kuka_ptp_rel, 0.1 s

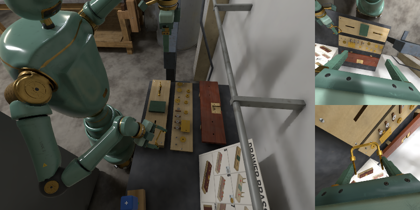R joints 35 52 -49 123 45 -79 115, 499 -227 127, 66 11 -74, 36 82 45, 80. L joints 130 12 -99 68 164 -125 100, 509 60 465, 0 0 -100, 0 100 0, 110. Torso joints 326. Base. Camera 562 -503 811, -12 56 -82, 99 13 -6

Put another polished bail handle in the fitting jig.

R: PTP_REL {A1 -1.80, A2 -1.94, A3 -3.36, A4 2.19, A5 -9.60, A6 -2.95, A7 -2.07}
R: GRIP(69.6)
